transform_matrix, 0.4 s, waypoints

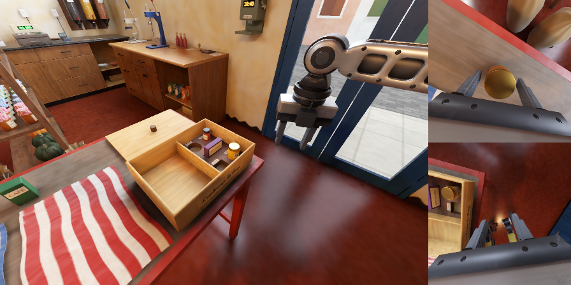R 458 -182 1002, 0 0 -100, -22 -98 0, 52. L 280 781 849, 8 21 -97, 92 -38 0, 76. Base. Head 3 40. Camera 125 5 1273, 76 4 -64, 5 -100 0
right matrix: 0.976 -0.219 0.002 0.458 -0.219 -0.976 -0.002 -0.182 0.002 0.002 -1.000 1.002; gripper: 0.052
left matrix: 0.375 0.923 0.082 0.280 0.900 -0.384 0.209 0.781 0.224 -0.005 -0.975 0.849; gripper: 0.076
base: 0.000 0.000 0.000
head: 0.052 0.700

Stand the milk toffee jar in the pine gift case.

right matrix: 0.976 -0.219 0.002 0.458 -0.219 -0.976 -0.002 -0.183 0.002 0.002 -1.000 1.002
left matrix: 0.375 0.923 0.083 0.279 0.899 -0.385 0.209 0.781 0.225 -0.004 -0.974 0.845
head: 0.053 0.703
